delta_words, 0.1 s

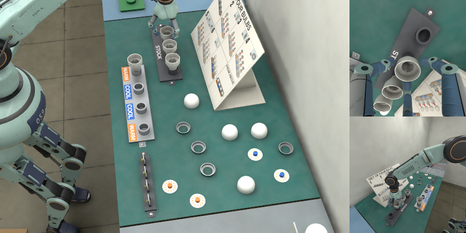R -55 1185 1366, 0 100 -1, 99 0 15, 64, tips 0 -40 146, 35 20 146, -34 20 146. Base. Camera 1265, -2 78 62, 100 2 0

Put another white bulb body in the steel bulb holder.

R right 0 close 18t500512500i490494500m510494500
